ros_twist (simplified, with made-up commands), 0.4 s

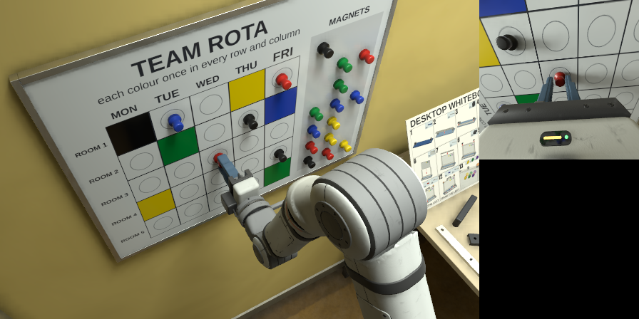R 600 230 1147, 94 33 0, -1 1 -100, 24. Camera 19 246 1880, 63 -5 -78, -13 -99 -4

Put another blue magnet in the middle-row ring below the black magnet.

twist: {linear: {x: 0.011, y: 0.003, z: 0.000}, angular: {x: 0.00, y: 0.00, z: 0.00}}
gripper: {position: 0.043}
